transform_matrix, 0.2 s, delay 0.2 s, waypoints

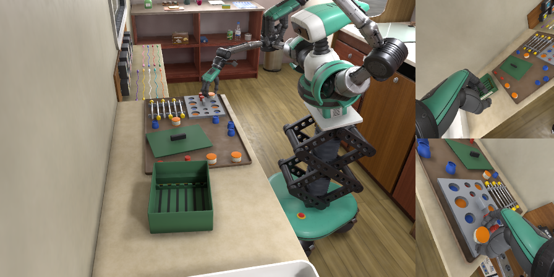R 561 -225 39, 0 0 -100, 77 64 0, 48, tips 14 15 125, 24 78 125, 6 78 125, -10 41 58, -22 40 53. L 399 351 483, 0 0 -100, -100 0 0, 5, tips 15 -32 124, 16 -60 125, 6 -44 75, -10 -40 66, -21 -39 60. Base. Camera 654 1378 779, -4 -84 -54, -100 5 0
right matrix: -0.640 0.769 -0.003 0.561 0.769 0.640 -0.002 -0.225 0.001 -0.003 -1.000 0.039; gripper: 0.048; thumb: 0.014 0.015 0.125; index: 0.024 0.078 0.125; middle: 0.006 0.078 0.125; ring: -0.010 0.041 0.058; little: -0.022 0.040 0.053
left matrix: -0.003 -1.000 -0.001 0.399 -1.000 0.003 0.002 0.351 -0.002 0.001 -1.000 0.483; gripper: 0.005; thumb: 0.015 -0.032 0.124; index: 0.016 -0.060 0.125; middle: 0.006 -0.044 0.075; ring: -0.010 -0.040 0.066; little: -0.021 -0.039 0.060
base: 0.000 0.000 0.000

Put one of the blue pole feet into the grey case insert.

right matrix: -0.640 0.769 -0.003 0.556 0.769 0.640 -0.002 -0.202 0.000 -0.003 -1.000 0.060; gripper: 0.043; thumb: 0.015 0.018 0.124; middle: 0.006 0.077 0.125; ring: -0.010 0.041 0.066; little: -0.021 0.039 0.060
left matrix: -0.001 -1.000 0.000 0.400 -1.000 0.001 0.000 0.351 0.000 0.000 -1.000 0.482; index: 0.015 -0.061 0.126; little: -0.021 -0.040 0.060
